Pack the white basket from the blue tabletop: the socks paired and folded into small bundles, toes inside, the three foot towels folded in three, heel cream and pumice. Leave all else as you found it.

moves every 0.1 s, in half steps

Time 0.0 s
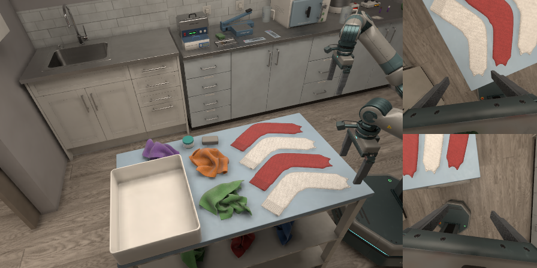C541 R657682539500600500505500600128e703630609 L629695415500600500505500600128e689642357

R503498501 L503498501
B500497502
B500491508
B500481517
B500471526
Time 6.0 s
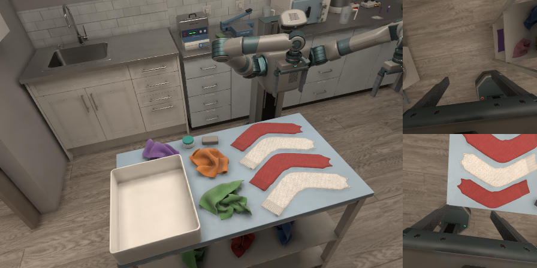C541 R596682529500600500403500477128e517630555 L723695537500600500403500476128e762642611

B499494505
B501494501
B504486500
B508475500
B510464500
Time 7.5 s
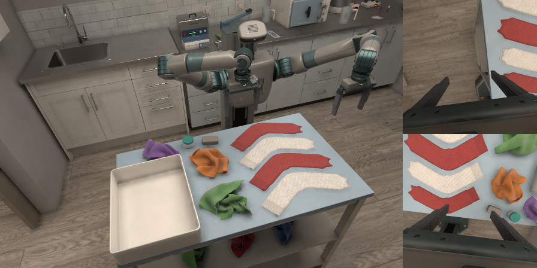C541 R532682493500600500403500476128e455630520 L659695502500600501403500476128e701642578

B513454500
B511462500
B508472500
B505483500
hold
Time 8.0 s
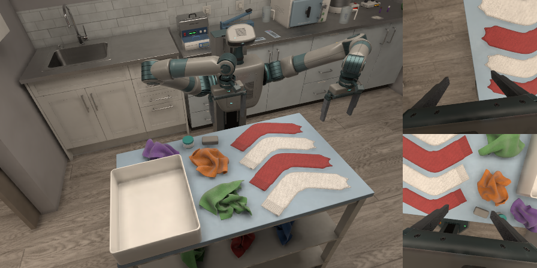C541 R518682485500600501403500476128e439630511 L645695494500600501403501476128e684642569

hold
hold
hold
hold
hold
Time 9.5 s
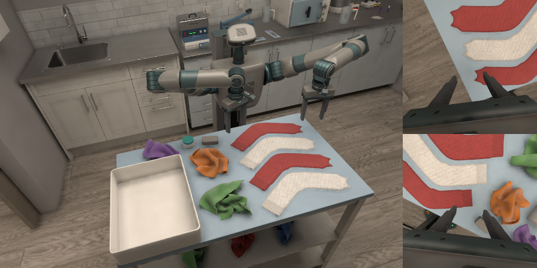C541 R528701488500600500421500439069e444637502 L621706506501600500400501501069e682642565

R527558510500468500500 L432536535501520502500
R524556509500472500488 L439536533501516502488
R520552508499476498500 L448536528501514502500
R519550506499480498488e516522480 L453534524501512502488
R515548508500486500500 L464534518
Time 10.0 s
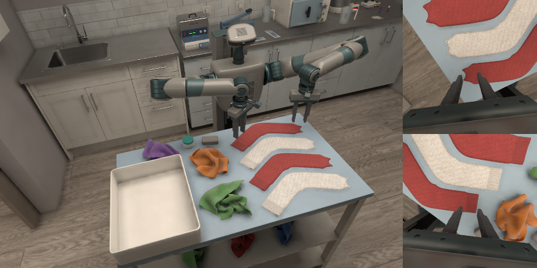C541 R533712490500600500433500425045e448643497 L610713512500600500401500512045e679641561

R513546506500492500500 L472534516500506500500
R510544505500496500500 L481536513
R508540504 L486536509
R505536503 L489534506
R506534504 L492532507
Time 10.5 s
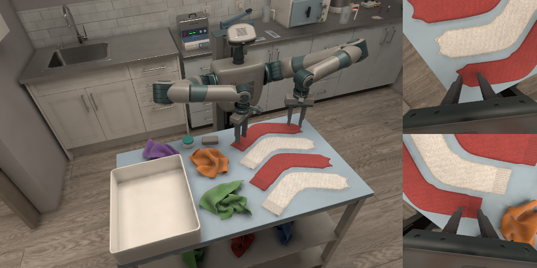C541 R535721490500600500435500424045e450646494 L606721513500600500401500514045e678643557

R503534503 L494532506e499510490
R503530503 L495532504
R501520502 L497522503
hold
L499502503
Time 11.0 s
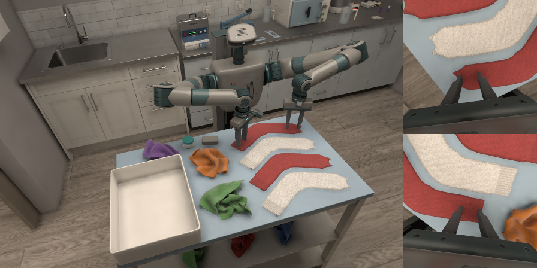C541 R535726490500600500435500424045e451649492 L606726514500600500401500514045e678645556

hold
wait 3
R499496503
Re501494502 L499496503
hold
hold
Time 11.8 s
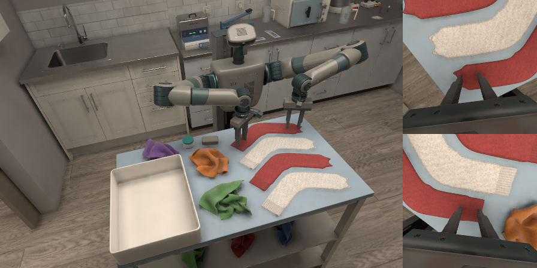C541 R535726490500600500435500424045e451648492 L606726514500600500401500514045e678645556

hold
hold
R499502503 L501502502
R499506503 L501506502
R499512503 L501512502
R501514502 L498514501
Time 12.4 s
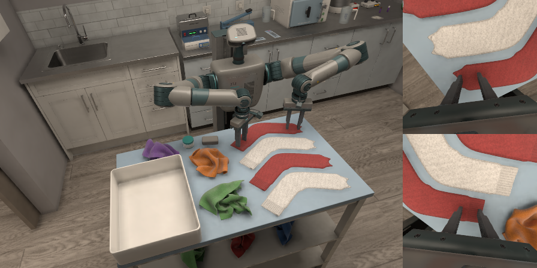C541 R535727491500600500435500424045e451649492 L606727514500600500401500514045e678645555

R499514503 L498514501
R499510503 L499510503
R498508501 L499508503
R498506501 L499506503
R498506501 L501508502
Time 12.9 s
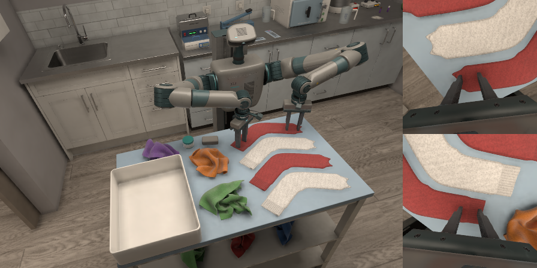C541 R535729491500600500435500424045e451650491 L605729514500600500401500514045e678646555

hold
L501506502
R499504503 L499504503500500500500
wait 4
R501504502500500500495 L499504503500500500495
R501504504 L497504503
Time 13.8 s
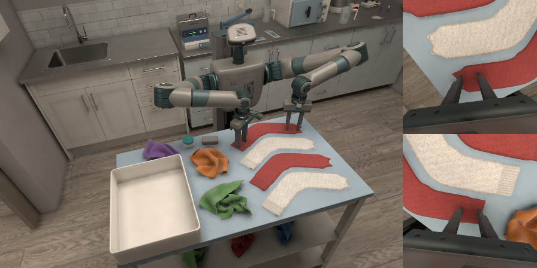C541 R535729491500600500435500424040e451650491 L605729514500600500401500514040e678647555

R504504507500500500490 L492504503500500500490
R505504509 L491504503
R505502509500500500495 L491504503500500500495
R505502509 L491504503
R505504509500500500494 L491504503500500500495
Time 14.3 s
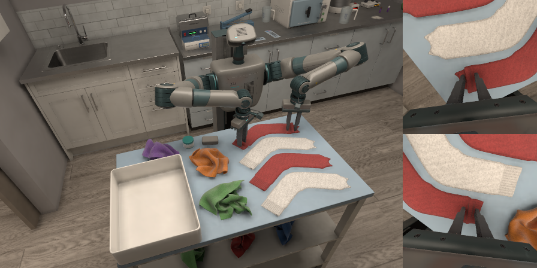C541 R536729492500600499435500424023e452650491 L604729514500600500401500513023e678646554

R505504509 L489504504
R505504509502498499495 L489504504500500500494
R506504511 L489504504
R506502511502500499494 L491504503500500500495
R508504510500500500500 L489504504
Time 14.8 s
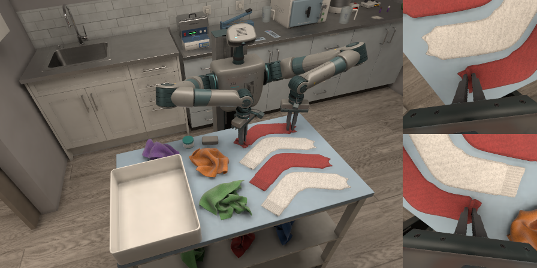C541 R537729493500600500436500424012e453649491 L602729514500600499401500513012e676646553

R507504508500500500494 L491504503502500499494
R507504508500500500494 L489504504502500499494
R504504507
hold
R502502506
L497504503
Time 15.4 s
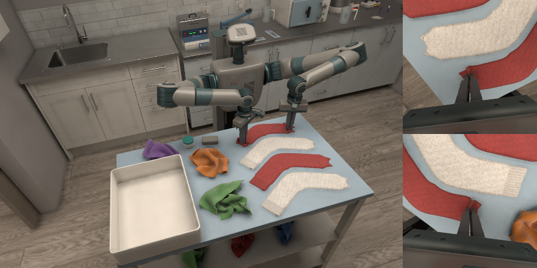C541 R538729494500600500435500424004e455649491 L601729514501600500401500513004e675645552

hold
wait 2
R501492502 L499492503
R501480502 L499480503501500502500
R501466502 L499468503
R499458503 L499458503
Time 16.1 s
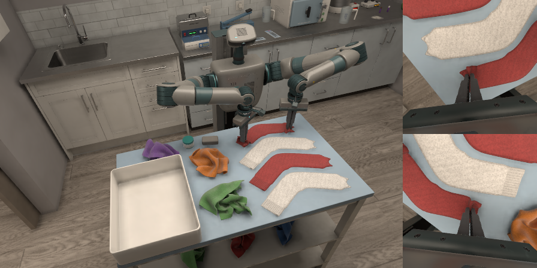C541 R539725494500600500436500424004e454648491 L601726514500600500401500513004e675644552

R499454503 L499454503
R499452503 L499450503
R501448502e498478513 L500450500
R498446501e499476515 L501446502
R501438497e499474515 L501438497
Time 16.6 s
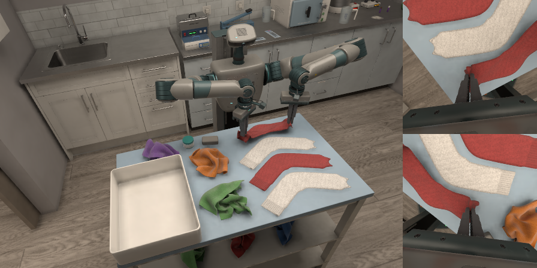C541 R538715494500600500435500424004e454644494 L601716515499600500401499513004e675641555

R502430493e503474514 L503430495
R504422488e503472514 L503422489
R504420482e509472514 L504420482
R506428475e512476511 L506428475
R507442470 L509442470
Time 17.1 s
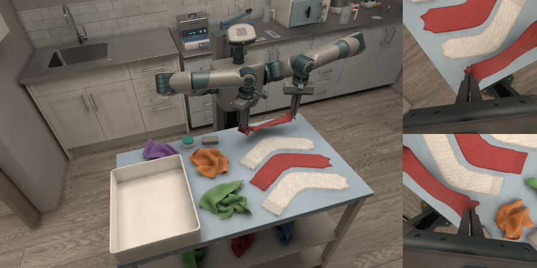C541 R539700491500600500435500424004e454638497 L602700511499600500401499513004e673635558

R509462465 L511462465
R512480460 L511480458
R512492454500500500500 L512492454e490504482
R516496446 L514496447e489506478
R517496437 L516496440e485508475
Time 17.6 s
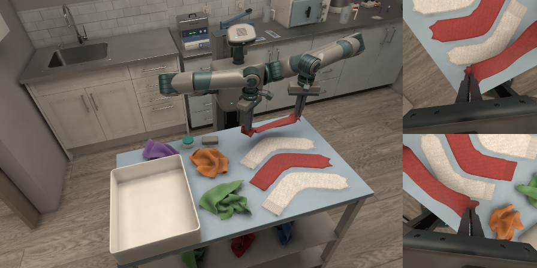C541 R542697481500600501436501424004e458638496 L604697501499600501401499513004e670635555

R520496432 L520496432e484512470
R521496425 L521496425e482514464
R523496418 L523496418e478516461
R523498412 L523498412e473516456
R521500413 L523500412
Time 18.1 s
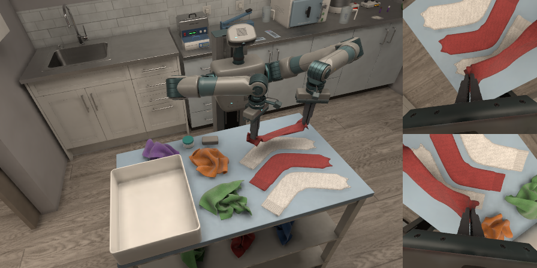C541 R547696465500600501436501423004e466640492 L609696485499600501401499513004e666637548

R516500435 L516500435
L509498465
hold
hold
R499496503
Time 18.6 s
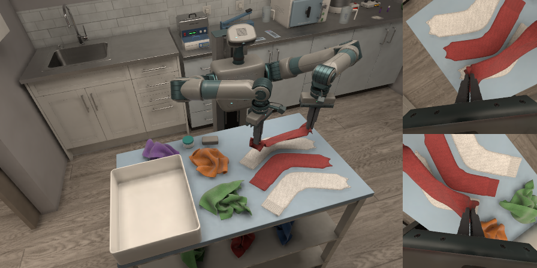C541 R548696458500600500436500423004e471642491 L611696479500600501401499513004e663639544

L499498503498500501500
hold
hold
L499498503
hold
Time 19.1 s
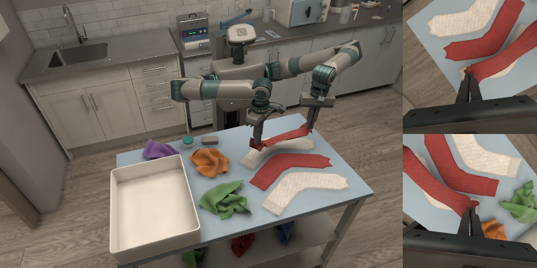C541 R548696458500600500436500424004e471642491 L611696479499600500401499513004e664639545

hold
hold
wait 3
R504508482 L506508479
R510520461 L511520458499500498500
R516530446e537522484 L515530444
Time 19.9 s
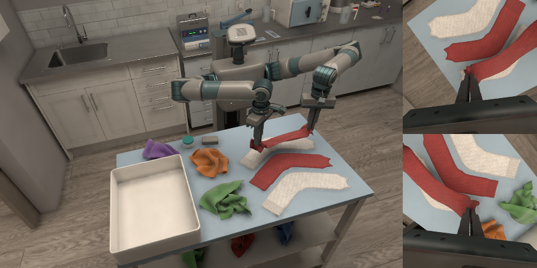C541 R549697456500600500435500424004e472643490 L611697476499600500401499513004e663640543

R517534444 L516534442
R513532451 L515532449
R511528458 L511528458
R509528465 L509528465499500498500
R507528470 L507528470e484516478
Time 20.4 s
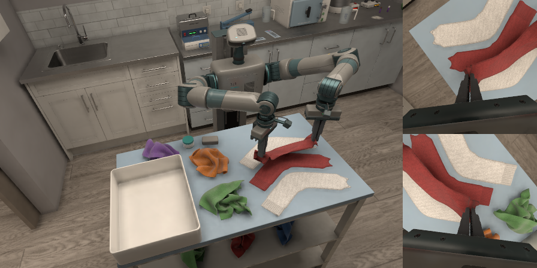C541 R552704445500600501436500424004e478648487 L614704465500600500401500513004e660645537

R507528477 L506528475
R506528479 L506526479
R504526482 L505524484
R505524484 L506526485
R504526486 L504526486
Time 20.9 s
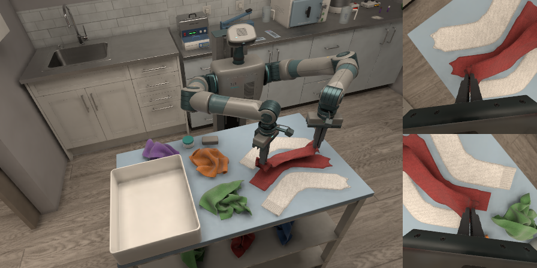C541 R553710440500600500436500423004e481652485 L615710460500600500401500513004e658648534

R504528486 L504528486
R504530486 L503530484
R503534484 L505534484
R503536484 L505538484
R503538484 L504538486
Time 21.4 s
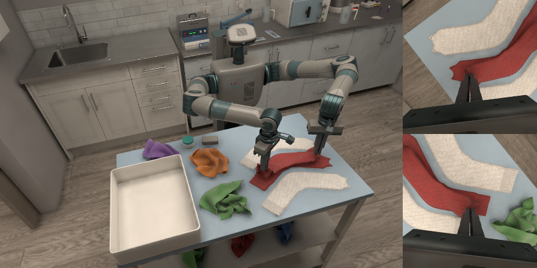C541 R554717437500600500436500424004e482656483 L617717457500600500401500513004e658652531

R504536488 L503536489
R503534491 L501532491e494518487
R503528495 L502526493
R501522496 L501522496
R499518498e508508497 L499520498
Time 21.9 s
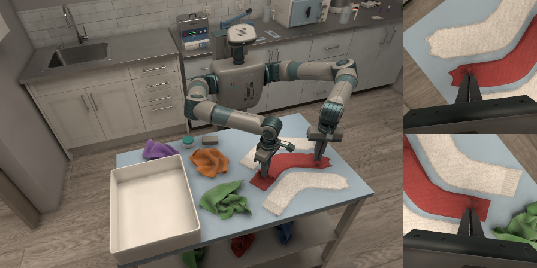C541 R555724434500600500436500424004e483660482 L617724455500600500401500513004e658655530

R500518500 L500518500
R501514502 L500514500
R501510502 L501510502
hold
hold
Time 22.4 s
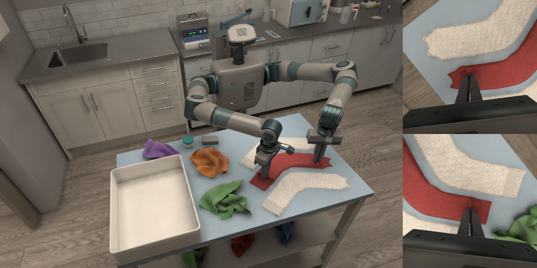C541 R555727434500600500436500424004e484660481 L617727454500600500401500513004e658657529

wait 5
R499500503 L498500501
hold
R498500501500500500508 L501502502500500500508
R495500497 L503500501
R494498496500500500508 L507500502500500500512
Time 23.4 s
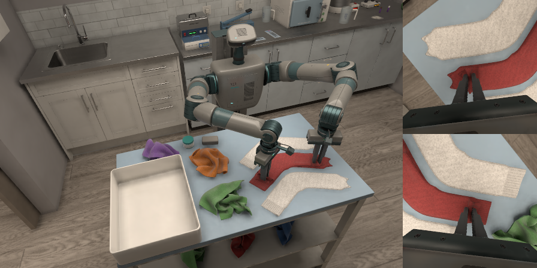C541 R555727434500600500436500424020e483661481 L617728454500600500401500513021e658657529

R492500494 L511498501
R491500492500500500509 L513498500500500500508
R491500492 L513498500
R491500492500500500508 L511500501500500500508
R491500492 L511500501
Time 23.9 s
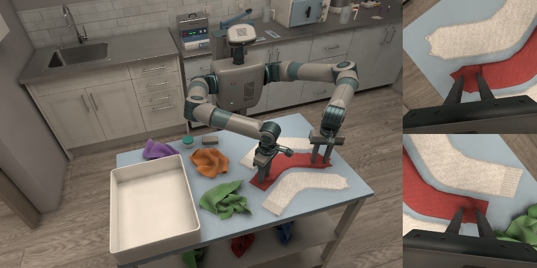C541 R553728432500600500436500423037e483661481 L620728454500600500401500513037e659658529

R491502492500500500508 L513500500500500500508
R491502492 L513500500
R491500492 L513502500
hold
R495500497
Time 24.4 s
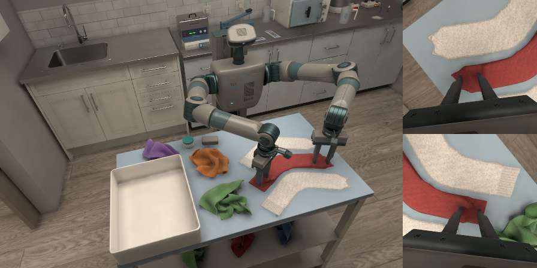C541 R552728430500600501436501423045e483662481 L622728453500600500401500513045e660659530

hold
hold
hold
hold
L501502502
L501504502
L501506502
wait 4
L499506503499500498495
L497506503
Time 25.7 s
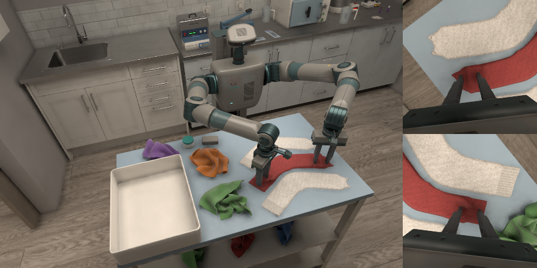C541 R552728430500600501436501424045e483662481 L622728453500600500401500513040e660659530

L495506504500500500494
L492506503
L491506503500500500494
L489506504
L489506504499500498495
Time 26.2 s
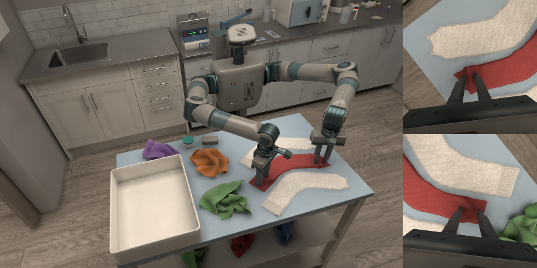C541 R552728430500600501436501424045e483662481 L621728454500600500401500513023e660659530

L489506504
L491506503500502500494
L490506501
L490506501500500500495
L488506502
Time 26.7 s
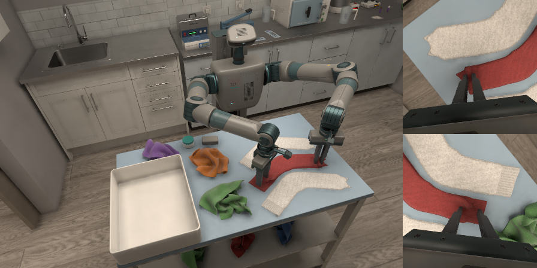C541 R552728430500600501436501424045e483662481 L619728454500600499401500513013e660659529

L489506504502500499494
L489506504502500499494
L491506503
L492506503500500500500
hold
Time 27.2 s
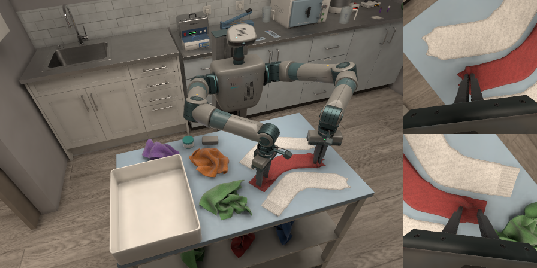C541 R552728430500600501436501424045e483662481 L618728454501600500401501513006e659658529

hold
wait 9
R499492503498500501500 L492492503
R499482503 L491480503501500502500
R499474503 L486468503
R498470501498500501497 L482462504
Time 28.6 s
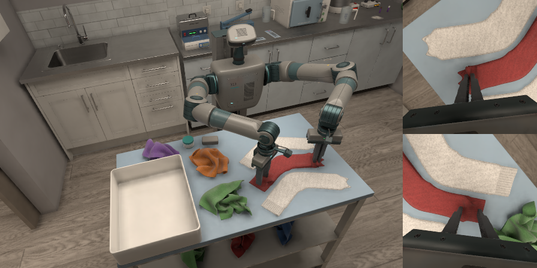C541 R551726430500600500436500424044e483661481 L616726454500600500401500513006e658658529

R491468497 L477460506
R482470491e501510496 L474464504
R477472487e494536489 L472470505
R474478485e497572478 L472476505
R472484484e500596475 L472482505
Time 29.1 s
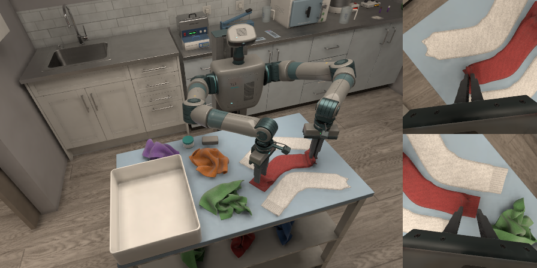C541 R548720428500600499436499423042e481664480 L611719455500600500401500513006e655654529

R475490487500502500497e502582480 L468482506
R483494493500502500497e503552491 L463482508
L468486506
hold
hold
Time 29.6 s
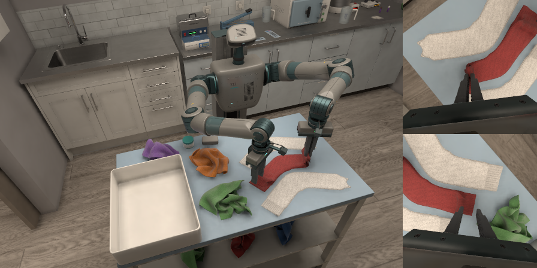C541 R545719426500600500435500424039e481674478 L606717456500600500401500513006e652652528

L499498503
hold
hold
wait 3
R489492499500514500500e497488503 L490496501
R480486498502528499500e493478504 L478494503500498500500
